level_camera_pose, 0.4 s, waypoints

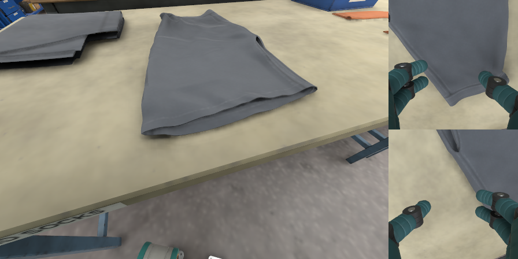R 186 -9 420, -8 99 9, -97 -10 20, 57, tips 0 -37 146, 12 36 147, -12 36 146. L 11 -1 453, 9 99 5, -97 8 22, 64, tips 0 41 146, 12 -40 147, -12 -40 147. Base. Head 12 52. Camera 149, 0 79 62, 100 0 0
R547498355492599509403490520057t500500500i500500500m500500500 L503500363509599505403508522064t500500500i500500500m500500500 B500500500 E500500

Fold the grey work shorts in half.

Ri500501500 B527462551
